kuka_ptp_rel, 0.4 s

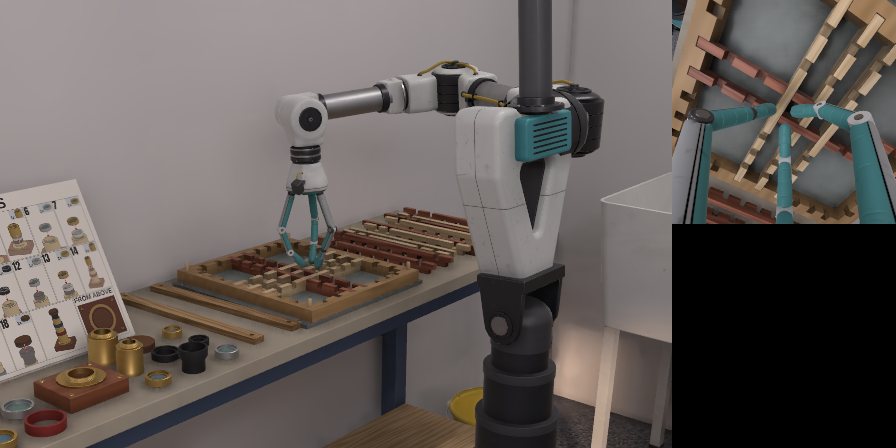R joints 96 28 -96 93 -87 87 -116, 509 -29 62, -4 -2 -100, 100 1 -4, 19, tips 0 -17 199, 12 9 199, -13 9 198. Torso joints 308. Base. Camera -865 1458 689, 64 -72 -26, -75 -66 0

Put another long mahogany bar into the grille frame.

PTP_REL {A1 0.49, A2 12.86, A3 0.41, A4 4.66, A5 -1.41, A6 -0.74, A7 7.72}
GRIP(22.8)
SET_thumb({thumb_x 0.0, thumb_y -1.2, thumb_z 0.1})
SET_middle({middle_x -1.6, middle_y 0.1, middle_z 0.8})
